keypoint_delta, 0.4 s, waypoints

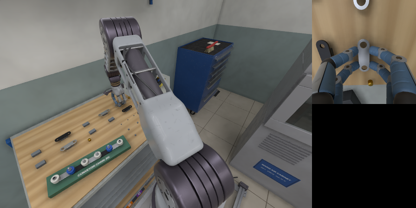R -256 574 693, 0 100 0, -74 0 67, 19, tips 18 -18 146, 18 18 146, -18 18 146, -18 -17 147. Base. Camera 604, 0 65 76, 100 0 0

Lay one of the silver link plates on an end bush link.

R498468492489499510511499490t500511496i500485494m500483494r500517494 B500501500
